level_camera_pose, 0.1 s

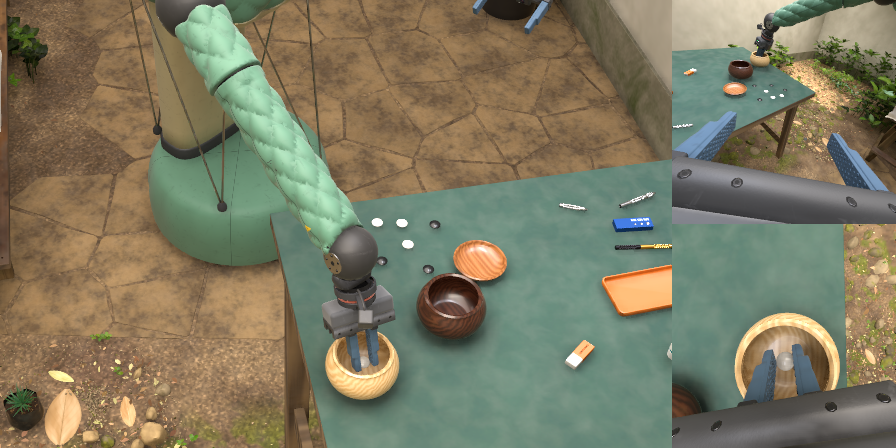R 100 1439 1030, 15 93 -34, -92 0 -40, 21. L 388 1254 1763, -53 34 -78, -81 4 58, 110. Camera 1499, 3 73 68, 100 -4 0
R525860507515593466408500460021 L597813691447534422419504558110

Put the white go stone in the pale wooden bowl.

R525860507515593466408500460018 L597818691447533422419504558110
